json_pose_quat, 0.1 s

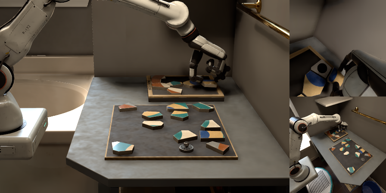R 788 202 45, 0 -1 -100, 99 15 0, 24, tips 23 36 155, 23 99 157, 9 64 89, -14 61 79, -31 59 72. Base. Camera 520 -1418 535, 2 95 -32, 100 -2 0
{"arm": {"position": [0.788, 0.202, 0.045], "rotation": [0.003, 0.653, 0.757, -0.003], "gripper": 0.024, "thumb": [0.023, 0.036, 0.155], "index": [0.023, 0.099, 0.157], "middle": [0.009, 0.064, 0.089], "ring": [-0.014, 0.061, 0.079], "little": [-0.031, 0.059, 0.072]}, "base": [0.000, 0.000, 0.000]}

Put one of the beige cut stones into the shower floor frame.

{"arm": {"rotation": [0.002, 0.653, 0.758, 0.001], "gripper": 0.009, "thumb": [0.025, 0.051, 0.150], "index": [0.026, 0.085, 0.151], "little": [-0.031, 0.060, 0.073]}}
